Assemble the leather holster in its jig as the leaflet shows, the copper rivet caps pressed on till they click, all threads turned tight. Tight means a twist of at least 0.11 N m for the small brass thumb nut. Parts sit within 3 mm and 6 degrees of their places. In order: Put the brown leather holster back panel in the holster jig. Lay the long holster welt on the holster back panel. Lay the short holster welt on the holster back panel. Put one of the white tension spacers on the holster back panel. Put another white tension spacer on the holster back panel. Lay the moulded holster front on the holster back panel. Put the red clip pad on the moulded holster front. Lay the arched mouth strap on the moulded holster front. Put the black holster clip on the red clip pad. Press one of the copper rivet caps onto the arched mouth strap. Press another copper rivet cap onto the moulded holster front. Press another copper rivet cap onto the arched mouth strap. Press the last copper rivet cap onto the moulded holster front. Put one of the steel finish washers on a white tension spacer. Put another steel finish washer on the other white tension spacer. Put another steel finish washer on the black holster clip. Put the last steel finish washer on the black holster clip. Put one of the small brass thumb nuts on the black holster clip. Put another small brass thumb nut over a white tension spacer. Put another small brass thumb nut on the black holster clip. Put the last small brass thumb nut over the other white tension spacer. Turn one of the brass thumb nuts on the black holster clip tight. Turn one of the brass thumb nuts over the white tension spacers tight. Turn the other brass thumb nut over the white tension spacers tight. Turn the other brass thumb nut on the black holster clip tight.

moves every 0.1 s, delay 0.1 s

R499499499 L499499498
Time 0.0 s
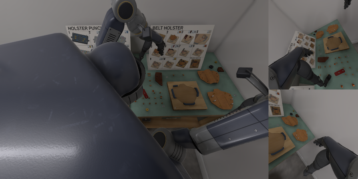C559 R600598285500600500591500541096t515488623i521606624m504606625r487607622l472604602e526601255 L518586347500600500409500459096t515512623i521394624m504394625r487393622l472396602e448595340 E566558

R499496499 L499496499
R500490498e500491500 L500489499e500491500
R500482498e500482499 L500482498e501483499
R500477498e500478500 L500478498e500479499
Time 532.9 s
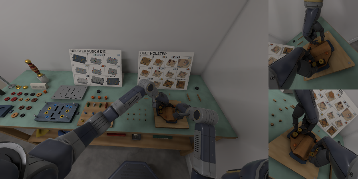C548 R568653330500600500488500599008t515531624i516564625m507544572r491540563l479540557e559639238 L543652344500600499402500478007t515468624i515435625m507456572r491460563l478461557e457618299 E503548

R501499499500471501500t501517495i502484495m500500497r500500497l501500498 Lt502484495i503517495m500500497r499500497l501499498
R500499499500515500500t501516495i502484495r500500497 L500500499501514500500t502484495i503516495r500500497
R497499499500544500500i503484495m500500497r500500497l501501498 L498500499500543501500t502486496i502512496m500500497r500500497
R497499499500553500500m500500497r500500497l501501498 L497499499500551500500t502487496i501509497m500500497r500500497l500500498
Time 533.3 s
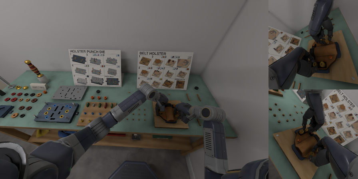C548 R568653330500600500474500596003t514534623i516561625m507544570r490540562l479539556e571637239 L542652345500600500406500465003t515466623i516440625m507456570r490459562l479460556e455622295 E503548

R499499500500552499500t502509497i502491497m500500499r500500499l500500499 L498499499500550499500t501493498i501506498m500500499r500500499l500500499
R500499499500546499500t501502499i499499499m500500501r500500501l500499501 L500500499500544500500t500499500i501502500m500500501r500500501l500500501
R500499498500541499500t501499500i499502500m500500502 L501500499499539500500t499503500i500501500m500500502
R500499499500526499500t501499500i499502500 L500499498499525500500t499503500i500500499
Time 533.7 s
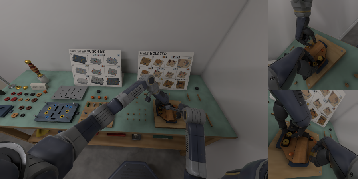C548 R568653329499600500546501589004t513533623i516561625m507544569r490540561l479539556e553640237 L543652345500600500406499534004t516466624i516437625m507456569r490460561l479460555e462610305 E503548

R500499499500494499500 L500499498500494500500i500500499
R499499499500468500500 L499499499500469500500
R498499499501456500500 L497499499500458499500
R499499499501449500500 L498499499501452500500
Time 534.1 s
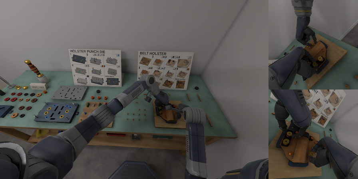C548 R568653330499600499529501596006t514532624i515563625m507544570r490540562l479539556e554640237 L543652344499600500402500518007t515469624i516437624m507456570r490459562l479460556e462611305 E503548

R501500499500447500500t501501500m499500504r500500504l500500503 L500499499500449500500i499499500m499500504r500500504l500501503
R502500499500447500500t501508498i501493498m499500502r500500502l500500502 L501499499500449500500t500494499i500505499m499500503r500500503l500501502
R501499499501465501500t502515496i502487496m500500498r500501499l500501499 L501499499500466500500t501488497i501512497m500500499r500500499l500500499
R499499499501507501500t502516495i503485495r500500497l501501497e494502498 L500499499500507500500t501484495i502515495m500500497l501499497
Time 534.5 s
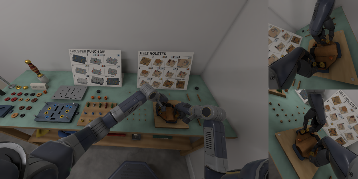C548 R568653330501600500455501589004t515534623i516562624m506544572r490540564l479539558e572637240 L543652344500600500415500447004t515467623i516438624m506456572r490460565l478461558e455622295 E503548

R497499499500540500500i503485495m500500497r500500497 L498500499500539500500t502485495m500500497r500500497
R497499499500552500500i502485495m500500497r500500497l501501498 L497499500500550500500t502484495i502513496m500500497r500500497l501499498
R498499499500553500500m500500497l500500498 L498499500500551500500m500500497l500499498
R500499499499548499500t503515495m500500497r500501497l500500498 L500500499500546499500i502514495m500500497r500500497l500500498
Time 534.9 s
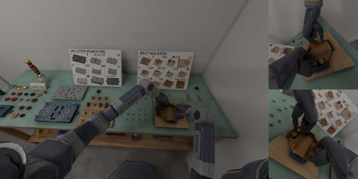C548 R568653330499600500510500600003t514534623i516561624m506544567r490541560l479541555e558639238 L543652345499600500400499499002t516465623i516438624m506456568r490460560l479460555e457617300 E503548

R500499499499543499500 L501500499500541499500m500500497r500499497l500500498
R500499499500536499500i502486495m500500497r500501498l500501498 L500499499499534500500
R500499499501520499500 L500499498499519500500t500486495m500500497l500499498
Rm500501498r499501498l500501498 Lm500499498r500499499
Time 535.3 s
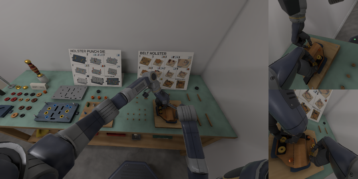C548 R568653330500600500563500578003t514534624i516561624m507544564r490542557l479541552e561639240 L543652345500600500415500552002t516465623i516439624m506456565r490459557l478459552e467604308 E503548

hold
hold
L499499499r499499499
Rt503513496i502488496r500501500 Lt500487496i502513496
R500499499500499500500t501506498i501495498 L499499499500499500500t500494498i501506498
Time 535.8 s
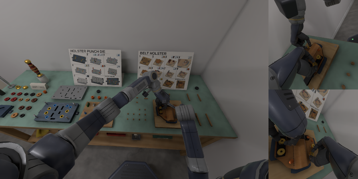C548 R568653329500600500564500577003t515534624i516561624m507545563r490542556l478542551e562639241 L543652344500600500416500554003t516465623i516439624m507455563r490458556l478459551e469602308 E503548

R499499499500498500500t500499500i500501500r500499500 L499499499500498500500t500501500i500499500r501501501
R499499499500486500500t500498500i500502500r500499500 L499500499500486500500t500502500i500498500
R499500498500470500500 L499500499501471500500
R499499498500460500500 L498499499501462500500
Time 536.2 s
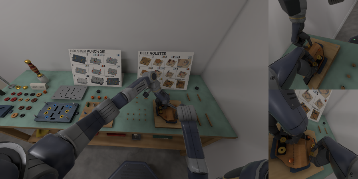C548 R568653329500600499556501583006t515532624i516562625m507545563r490542556l478542551e559639239 L543652344500600500411500545006t515467624i516437624m507455563r491458557l478459551e466605307 E503548

R499499499501454500500e511499499 L498499499500456500500
R500499500501449500500t500500501i499503501m500499511r500498510l501497509 L500499499500451499500t500502501i500497501m500501511r499501509l501502509
R501500499500448500500t501505499i500497499r500498509l501497508 L501499499500450499500t500495499i500504499m500501510r499501508l501502508
R500500498500449500500t502512497i502489497m500500506r500500504l500499504 L501499499500452500500t501488497i502511497m500500505r499500503l500501504
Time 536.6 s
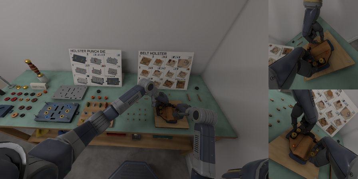C548 R568653330500600500491500600007t515532624i515564625m507544565r490541558l479540553e563639238 L543652345500600500402500481007t515468624i515435625m507456566r491459559l479460553e456618299 E503548

R500499499501480501500t502518494i503483494m500500497r500501497l500501498 L500499498500481500500t501482494i502517495m500500497r500500497l500500498
R500499499500522501500i502485495m500500497r500500497l501501497 L500499498500521500500t503483494m500500497r500500497
R498500499500546500500m500500497r500500497l501501498 L498500500500544500500t503482494m500500497r500500497l501499498
R499499500500553499500i502487496m500500497r500500497l501501498 L498500501500551500500m500500497r500500497l501499498
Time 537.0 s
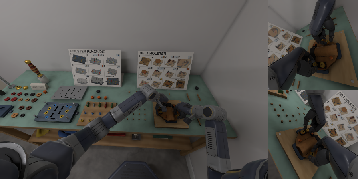C548 R568653330499600500466500594002t516535624i516561624m507544569r490540561l479540556e571637239 L542652344500600500409500458003t515466624i516439624m507457569r490460562l479461556e454621296 E503548

R500499500499551499500t500508497i501493498m500500499r500500499l500500499 L499500500500550500500t500491498i501508498m500500499r500500499l500500499
R500499499500545499500t501501500i501499500m500500501r500500501l500499501 L500500499500544500500t498501500i500502499m500500501r500500501l500501501
R501500498500540499500t501499500i500501500m500500502 L500499499500539500500t498503500i500500499m500500502
R500499498500523500500l500500501 L500499498499522500500t498503500
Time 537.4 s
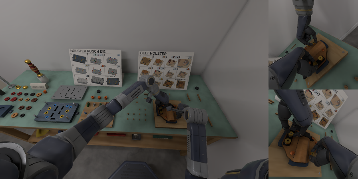C548 R568653330500600500540500592003t515534624i516562624m507544568r490540560l479540554e554640237 L543652345500600501404500529002t517464624i515437625m507456568r490460560l479460555e462609305 E503548

R500499499500491500500 L500499498499491500500
R499499498500466500500 L498499499500468500500
R498499498500455500500 L497499498500457499500i500501501
R498499499501449500500t499498501i499503501m500500503r500500503l500500502 L499499498500451499500t500501500i500497501m500500503r500500503l500500502
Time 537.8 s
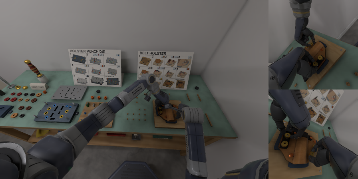C548 R568653329499600499536501593005t516533624i516563625m507544569r490540561l478540555e554640237 L542652344499600500403499525006t515468624i515437624m507456569r490459561l479461556e460610305 E503548

R501500500501447500500t499505499i500496499m499500504r500500504l500499504 L501499499500449500500t500498500i500499500m499500505r500500505l500500504e492527474
R502500499501448500500t500512496i501489497m499500501r500500501l501500501 L501499499500450500500t501491498i501507498m499500502r500500502l500500502
R501499499500469501500t501518494i502484495m500500497r500500497l501501498 L501499499500470500500t501485495i502514496m500500498r500499498l501499498
R499499499500511501500t500515495r500500497l501501497 L500499499500511500500t502483494i502515495r500500497
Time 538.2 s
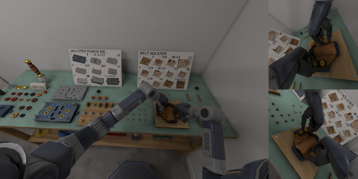C548 R568653330501600500459500591003t516535624i516562624m506544572r490540564l479539558e573637239 L543652345500600500413500451005t515467624i516436624m506457573r490460565l478461559e456622294 E503548

R498499500500542500500t499515495i502486495m500500497r500500497l500500498 L499500499500541501500t503482494i502512496m500500497r500500497
R499499500500553500500t499513496i502488496m500500497r500500497l500500498 L499499500500551500500m500500497r500500497l500500498
R500499499500553500500t500509497i501492497m500500498r500500499 L499499500500551500500t501489497i501508498m500500498r500500499
R501499499500547499500t501502499i500498499m500500501r500500501l500500501 L500499499500546499500t499499499i500503499m500500501r500500501l500500501
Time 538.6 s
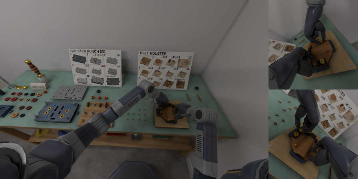C548 R568653330499600500502500600002t515535624i516561624m507544568r490540560l479540555e557639238 L543652345499600500400499491002t516464623i516438624m506457568r490459561l479460556e457617300 E503548

R501499498500541499500t501499500i500501500m500500502 L500499499499541499500t498503500i500501499m500500502
R501499498500527499500t501499500i500501500 L500499498499527500500
R500499499500496500500 L500499498500496500500
R499499499500470500500 L499499498500471500500i500502500
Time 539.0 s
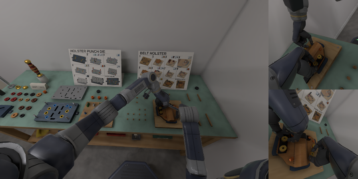C548 R568653329500600500558500582005t516533624i516563624m507544569r490540561l478540555e558639239 L543652344500600500412500547004t515466623i516436624m507457569r490459562l479460556e466605307 E503548

R498499498500457499500 L497498498500459500500
R499499499501450500500e527498500 L498499499500452500500
R501500499501447500500t498504499i500498500m500500505r500500505l500499504 L500500499500450499500t501500500i500499500m500500505r500501504l500501503
R502500498500448500500t499510497i501492498m500500502r500500502l501500502 L501499499500450500500t502493498i501506498m500500503r500500502l500501502
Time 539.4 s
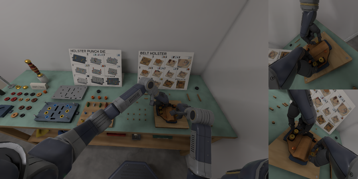C548 R568653330500600500502500600005t517533624i516563624m507544569r490540561l478540555e559639238 L543652345499600500400499491005t514467623i515436625m507457569r490459562l479460556e457617300 E503548

R500499499500461501500t501516495i503485495m500500498r500501498l500501498 L501499499500463500500t502486496i502513496m500499499r500499498l500500499
R499499499500501501500m500500497r500500497l501501497 L501499499500501500500t502484495i502514496m500500497r500500497l501499497
R499499500500537500500t500515495i502486495m500500497r500500497 L500499499500535500500t502483495i501511497m500500497r500500497
R498499500500551500500m500500497r500500497l500501498 L499499500500549500500t503483494m500500497r500500497l501499498
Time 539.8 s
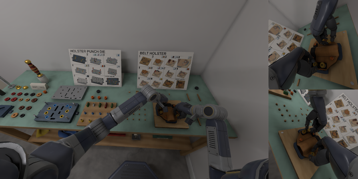C548 R568653330500600500459500591001t517536623i517561624m507544569r490541561l479540555e573636239 L542652344500600500413499451003t514467623i516440623m507456570r490459562l479460556e455622295 E503548

R499499500500553500500t500512496i500489497m500500498r500500498l500500498 L499500500500551500500t502487496i501509497r500500498
R500499499500549500500t501505499i501496499m500500501r500500501l500499500 L500500499500546499500t500497499i501505499m500500501r500500501
R501499498500543499500t501499500i501501500l500500501e517499504 L500499498499541500500t499504501i501501500l500501501
R501499498500534499500 L500499498500533500500
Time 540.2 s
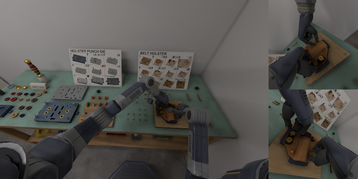C548 R568653329499600499534501594002t516536624i516561624m507544567r491540559l479540554e554640237 L543652345500600500402500522001t515463623i515438624m507456568r490459560l479459554e461611304 E503548

R500500498500505500500t501499500l500500501 L499500498500505500500
R499500498500475500500 L498500498500476500500
R498499498500460500500 L497499498500462500500i500501499
R498499499501452500500 L498498498500455500500
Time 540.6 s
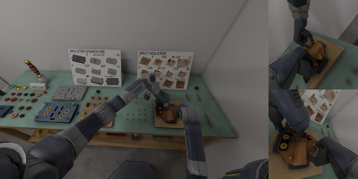C548 R568653329499600499543501590005t517533624i517563624m507544568r490541561l478540555e554640237 L542652344499600500405499531005t514467624i516438625m507456570r490459561l479460556e461609305 E503548

R500499500501448500500t498500500i498502500m499500506r500500505l501499504 L500499499500450500500t501500500i499499500m499500505r500500505l500501504e487530473
R501499499501447500500t498507498i499496499m499500504r500500504l501499503 L501499500501449500500t502493498i500506499m499500503r500500503l500500503
R501499499501452501500t500514496i501489497m499500500r499501500l501500500 L500499500501455500500t502486496i501513497m500500499r500500499l500499499
R500499500501488501500t501516494i502485495m500500497r499500497 L500499499500490499500t502483494i502516495l501500497
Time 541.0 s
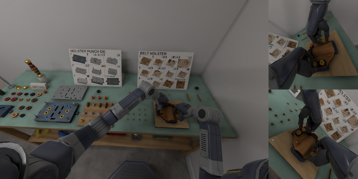C548 R568653330501600499469501595004t516534624i516564624m506543572r491540564l479539558e570637239 L543652345499600500409499460005t514467624i516437624m506457573r490460565l479461558e456622295 E503548

R499499500501530501500i502487496m500500497r500500497l500500497 L500499499500529500500t503483494i502512495m500500497l501499498
R498498500501550500500t499515495i502487496m501500497r500500497l500500498 L499499499500548500500t504482494i502512495m500500497r500500497l501499498
R499498500500554500500m500500497l500500498 L499499499500552500500m500500497l500500498
R500498500500550500500m500500497r500501497l501501498 L500499499500548500500t503485495i503515495m500500497r499500497l500500498
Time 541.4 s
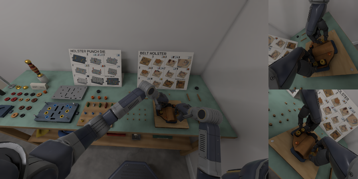C548 R568653329500600499492500600001t516536623i516561624m506544569r490541561l479540555e560639238 L543652345499600500402499482001t514464623i516439624m506456569r491459561l479460555e457619298 E503548

R501499499500544499500t502516494m500500497l500501498 L500499498499542500500t502487496m500500497r499499497l500500498
R501499498500539499500 L500499498499537500500
R501498498501526499500t502515495m500501498r500501498l500501498 L499499497500525500500m500500497r500499498l500499498
R501498498501511499500 L498499497500510500500
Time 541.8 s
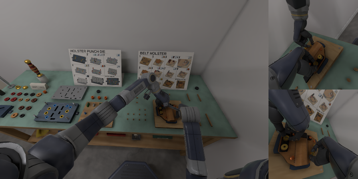C548 R568653329499600499557501582001t516537623i517561625m506544565r490541558l478541553e560639239 L543652345500600500411500546001t515463623i516438624m507456565r490459558l479460553e467605307 E503548

Li501514495m500499498r500499499
Rt501514495i501489496m500501499r499501499 Lt501488496i501513496l500499499
Rt501511496i501491497 Lt502490497i502511497
R501499498500499500500t500505499i500496499r500500499 L498499498500499500500t501496499i501505499
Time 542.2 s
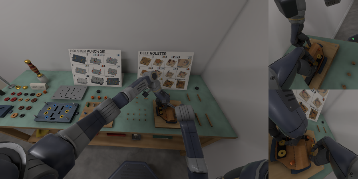C548 R568653329500600500565500576001t516536624i517561624m506545564r490542557l478541551e562639240 L543652344500600500416500554001t514463623i515438624m507456563r490458556l478458551e469603308 E503548

R501499498500497500500t500499500i500501500m500499501r501499500 L498499498500497500500t501501500i501500500m500501501r500501500l500501501
R500500497499484501500t500498500i500502500 L498500498500484501500t500502500i500499500
R499500498499468501500i500502500 L498500499500469501500i500499500
R499499499500459500500 L498500499500461500500
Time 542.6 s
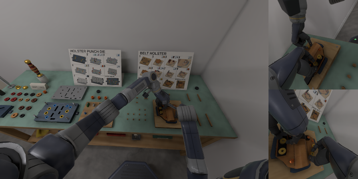C548 R568653329499600499556501583004t517534624i517563625m506545564r491542556l478541551e558639239 L543652344500600500411500545004t514466624i516437625m507456563r490459556l478459552e466606307 E503548

R499499499501452500500 L499499499500455500500t501500500
R500500499501448500500t498499500i498499500m500499510r499499510l500498508 L500499499500451500500i499500500m500500511r500501510l501502508
R501500499501447500500i498498501 L500500499500449500500t502494498i501507498m500500509r500501508l501502507
R501499499501451501500e564485509 L500499499500453500500t502487496i502513496m500499504r500499503l501500503
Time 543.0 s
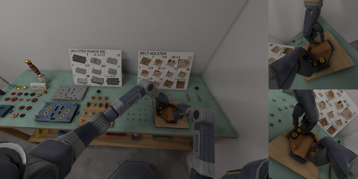C548 R568653330501600499489501599005t516534624i516564625m506544566r491541559l479541553e561639238 L543652345500600500402500479005t514466624i516436625m507457566r490460559l478460554e457619298 E503548

R500498499501487501500t499502500i500499500r500500502 L501499498500487500500t502483495i502516495m500500497r500500497l501499497
R499499499500528501500t499500500i500498499 L501499498500527500500r500500497l501499497
R497499499500548501500 L499499498500547500500t505482494i502512496m500500497r500500497l500499498
R498499499500553500500t501498500i500499500 L499499498500552500500t505485495i502511496l500500498
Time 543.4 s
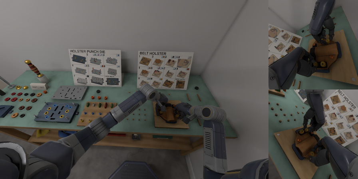C548 R568653330500600499470501596005t514532624i515563625m506543574r490540566l478539559e567638239 L542652345499600500408499461001t512465624i516441624m507457569r490460561l479460555e455621296 E503548

R499499499500551500500t501496500i500503500 L500500498500549500500t501494498i501506498m500500499r500500499l500500499
R500499498500545499500i500503500 L501500497499543500500t498502500i500502499m500500501r500500501l500500501
R500499498500539499500t500498500e532499509 L500499497499538500500t497504500i500501499
R500499499501515499500 L499499497499515499500t498504500i500500499
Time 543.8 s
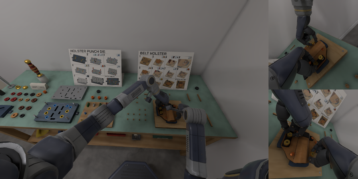C548 R568653329499600499544501590010t515529624i515564625m506543574r490540566l478539559e554640237 L543652345499600501405499532001t514464623i515438625m507456568r490460560l479460554e463609305 E503548

R499500499500482500500 L498499499500483500500
R497499498500464500500 L497499499500465500500t500501500
R498499499501455500500 L498499499500456499500
R500500500501449500500t500503500i500499500e540497502 L500499499500451500500t503500501i500495501m499500506r500500505l501501504e485531474
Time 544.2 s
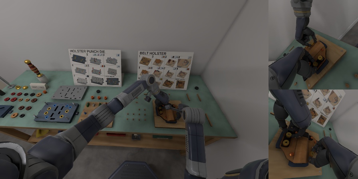C548 R568653329500600499532501595011t515528624i515565625m506543574r490540566l478539559e552640237 L543652344499600500402500521006t512467623i515437624m507456569r490459561l478460555e460612304 E503548

R501500499500446500500i500498500 L501499499500449500500t503498500i500499501m499500505
R502500498500447500500t500501500i499500500 L501499500500449500500t503492498i501507499m500500502r500500502l500501501
R501499499500479501500t500502500i500498500 L500499499501480500500t502485495i502515496m500500497r500500497l500500497
R499499499500523501500t501509498i501491498m500500498r500500498l501500499 L500499498501522500500t502484494i502515495l501500497
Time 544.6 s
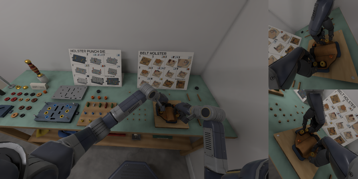C548 R568653330501600500455501589008t515531624i515564625m506543574r490540566l478539559e575636240 L542652345500600499415500447005t514467624i516436625m506457573r490459565l479461559e456623293 E503548

R497499499500547500500t502516495i503485495m500500497r500500497l501500497 L499499499500546500500t504483495m500500497r500500497l501499498
R497499499500554500500t502518494i503484494m500500497r500500497 L499499499499552500500m500500497r500500497l501499498
R499499499500551500500t502509498i501493498m500500499r500500499l500500499 L500499499499549500500t501492498i501506498m500500499r500500499l500500499
R499498498500545499500t501499500i499502500m500500502r500500502l500500502 L500499498500543500500t498502500i500501500m500500502r500500501l500501501
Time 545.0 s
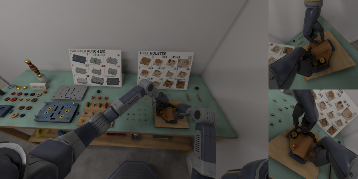C548 R568653330499600499509501600003t514533624i517560624m506544571r490540563l479540557e556640238 L543652345499600500400499498001t515463623i516439624m506456569r490460561l479460555e458616301 E503548

R499499498500541499500t502497500i499503500 L500499498500539499500t498503500i501500500m500500502
R499499498500518499500i499502500 L499499498500517499500i500501500
R500499499500484499500 L498499498500484500500
R499499498500464500500 L497499499500464500500
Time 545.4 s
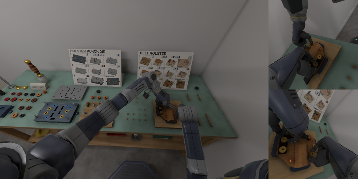C548 R568653329500600499557501582007t515531624i516563625m507544573r490540565l479539559e558639239 L543652344500600500411500546004t513467623i516437624m506457570r490460562l479461556e466605307 E503548

R498498499501454500500 L497499499501456500500
R499499500501448500500t500501501i500502501m500500501r500500501l500500501 L499499499501451500500t502501501i500499501m500500504r500500504l500500504
R501500499501447500500t500502500i500498500 L501499500500449500500t503494499i501506499m500500503r500500503l500500503
R502500499500448500500t501509498i501491498m500500498r500500498l500500499 L501500500500450500500t503487496i502513496m500500499r499499499l500499499
